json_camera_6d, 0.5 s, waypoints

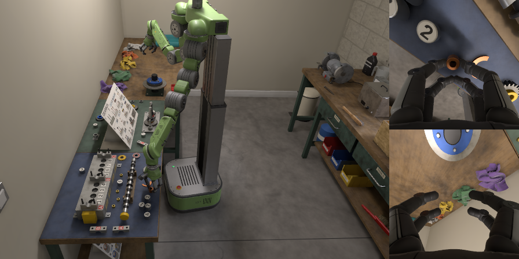R -382 -626 2373, -29 58 76, -75 36 -55, 52, tips 19 -34 134, 18 34 133, -18 34 134, -18 -34 134. L -225 315 1603, -5 81 58, -69 -45 57, 19, tips 19 15 146, 18 -20 146, -18 -5 143, -18 5 143. Base. Camera 2023, 5 -81 -58
{"right": {"position": [-0.382, -0.626, 2.373], "rotation": [0.596, 0.731, -0.331, -0.750, 0.361, -0.554], "gripper": 0.052, "thumb": [0.019, -0.034, 0.134], "index": [0.018, 0.034, 0.133], "middle": [-0.018, 0.034, 0.134], "ring": [-0.018, -0.034, 0.134]}, "left": {"position": [-0.225, 0.315, 1.603], "rotation": [-0.723, 0.373, -0.582, -0.689, -0.450, 0.568], "gripper": 0.019, "thumb": [0.019, 0.015, 0.146], "index": [0.018, -0.020, 0.146], "middle": [-0.018, -0.005, 0.143], "ring": [-0.018, 0.005, 0.143]}, "base": [0.000, 0.000, 0.000]}

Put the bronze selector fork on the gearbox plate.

{"right": {"position": [-0.382, -0.626, 2.373], "rotation": [0.596, 0.732, -0.331, -0.750, 0.361, -0.554], "gripper": 0.052, "thumb": [0.019, -0.034, 0.133], "index": [0.018, 0.034, 0.133], "middle": [-0.018, 0.034, 0.133], "ring": [-0.018, -0.033, 0.133]}, "left": {"position": [-0.224, 0.307, 1.597], "rotation": [-0.723, 0.374, -0.581, -0.690, -0.448, 0.569], "gripper": 0.004, "thumb": [0.019, -0.003, 0.138], "index": [0.018, 0.008, 0.135], "middle": [-0.018, 0.012, 0.134], "ring": [-0.018, -0.011, 0.134]}, "base": [0.000, 0.000, 0.000]}
